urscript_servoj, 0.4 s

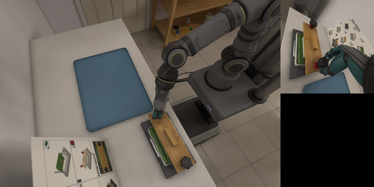R joints 34 5 36 110 32 43 -63, 474 86 141, 0 -2 -100, 71 71 -1, 32, tips 11 16 105, 20 61 105, 6 60 106. Torso joints 505. Base. Camera 630 264 674, -20 -45 -87, -92 39 1
servoj([0.5871, 0.0796, 0.6236, 1.9212, 0.5550, 0.7479, -1.0973])
rq_move(154)
set_thumb([0.011, 0.016, 0.105])
set_index([0.020, 0.061, 0.105])
set_middle([0.006, 0.060, 0.106])
set_torso([0.505])
set_base([0.000, 0.000, 0.0000])

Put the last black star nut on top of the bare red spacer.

servoj([0.5873, -0.0733, 0.7941, 2.0513, -0.1809, 0.5274, 0.3475])
rq_move(201)
set_thumb([0.013, 0.028, 0.102])
set_index([0.019, 0.055, 0.104])
set_middle([0.005, 0.054, 0.104])
set_base([0.000, 0.000, -0.0002])
